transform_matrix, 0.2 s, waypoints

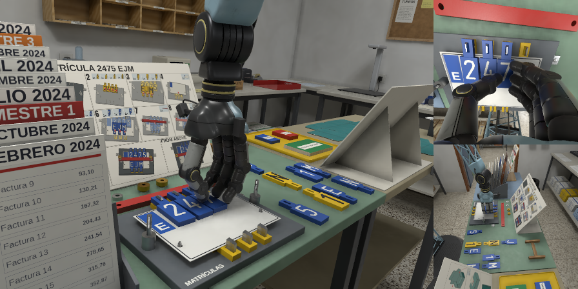R 619 202 63, 0 -1 -100, 25 -97 1, 13, tips 0 -18 175, 30 16 177, 0 18 178, -30 18 178. Base. Camera 97 511 335, 82 -49 -29, -49 -87 9
matrix: 0.967 0.254 -0.001 0.619 0.254 -0.967 -0.007 0.202 -0.003 0.006 -1.000 0.063; gripper: 0.013; thumb: 0.000 -0.018 0.175; index: 0.030 0.016 0.177; middle: 0.000 0.018 0.178; ring: -0.030 0.018 0.178
base: 0.000 0.000 0.000

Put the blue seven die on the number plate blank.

matrix: 0.967 0.254 -0.001 0.619 0.254 -0.967 -0.007 0.203 -0.003 0.006 -1.000 0.063; gripper: 0.022; thumb: 0.000 -0.023 0.176; index: 0.030 0.020 0.178; middle: 0.000 0.021 0.178; ring: -0.030 0.021 0.177
